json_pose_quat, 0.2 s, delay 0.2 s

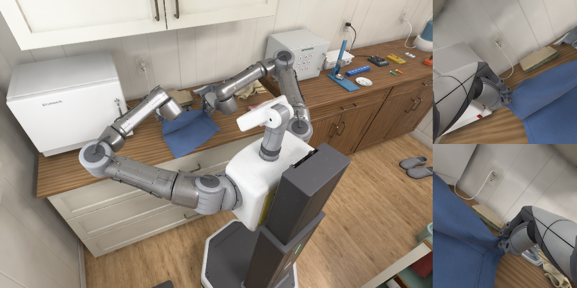R 611 -146 535, 45 -5 -89, 88 -11 46, 0, tips 16 38 134, 26 52 135, 9 55 137, -11 51 132. L 628 92 577, 30 -4 -95, -95 12 -30, 0, tips 17 -41 134, 27 -53 135, 8 -52 135, -11 -51 131. Base. Camera -277 522 1375, 54 -46 -71, -63 -78 3
{"right": {"position": [0.611, -0.146, 0.535], "rotation": [0.175, 0.729, 0.643, 0.156], "gripper": 0.000, "thumb": [0.016, 0.038, 0.134], "index": [0.026, 0.052, 0.135], "middle": [0.009, 0.055, 0.137], "ring": [-0.011, 0.051, 0.132]}, "left": {"position": [0.628, 0.092, 0.577], "rotation": [0.099, -0.654, 0.741, -0.114], "gripper": 0.000, "thumb": [0.017, -0.041, 0.134], "index": [0.027, -0.053, 0.135], "middle": [0.008, -0.052, 0.135], "ring": [-0.011, -0.051, 0.131]}, "base": [0.000, 0.000, 0.000]}

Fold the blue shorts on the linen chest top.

{"right": {"position": [0.590, -0.142, 0.526], "rotation": [0.193, 0.724, 0.640, 0.172], "thumb": [0.020, 0.073, 0.118], "index": [0.019, 0.033, 0.125], "middle": [0.005, 0.041, 0.130]}, "left": {"position": [0.597, 0.096, 0.553], "rotation": [0.116, -0.652, 0.738, -0.133], "thumb": [0.022, -0.077, 0.117], "index": [0.019, -0.033, 0.126], "middle": [0.005, -0.042, 0.129], "ring": [-0.011, -0.051, 0.132]}}
